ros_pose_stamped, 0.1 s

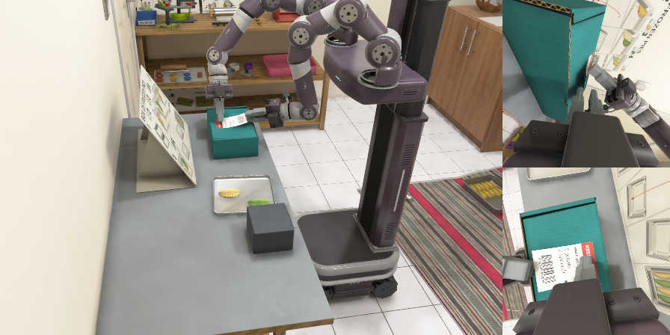R 558 1 97, 2 45 -89, 100 -1 2, 0. L 453 15 106, 90 -36 -24, 25 0 97, 13. Base. Camera 706 1503 888, -14 -82 -56, -99 17 1
right_pose: {position: {x: 0.5585, y: 0.0012, z: 0.0973}, orientation: {x: -0.690, y: -0.685, z: -0.172, w: 0.158}}
right_gripper: {position: 0.0000}
left_pose: {position: {x: 0.4529, y: 0.0152, z: 0.1058}, orientation: {x: 0.629, y: 0.471, z: 0.325, w: 0.526}}
left_gripper: {position: 0.0132}
base: {forward: 0.0000, left: 0.0000, turn_left: 0.000}

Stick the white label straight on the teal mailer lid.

right_pose: {position: {x: 0.5580, y: 0.0011, z: 0.0934}, orientation: {x: -0.691, y: -0.685, z: -0.169, w: 0.158}}
left_pose: {position: {x: 0.4370, y: 0.0207, z: 0.1121}, orientation: {x: 0.629, y: 0.470, z: 0.325, w: 0.527}}
